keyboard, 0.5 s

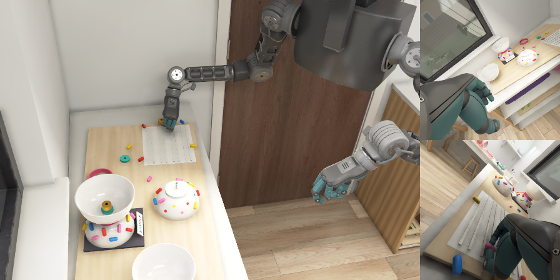R -114 1166 1503, -16 99 -2, 0 -2 -100, 2, tips 17 34 106, 19 57 107, 6 43 74, -10 40 66. L 359 870 852, 0 100 0, 98 0 20, 40, tips 15 -19 125, 23 -74 125, 6 -74 125, -10 -40 66. Base. Camera 1183, 3 63 78, 100 -4 0

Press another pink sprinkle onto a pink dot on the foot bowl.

R> r7 x2 thumb 1 4 -1 index 0 -4 -1 middle 0 0 -4 ring 0 0 -4 L> x1
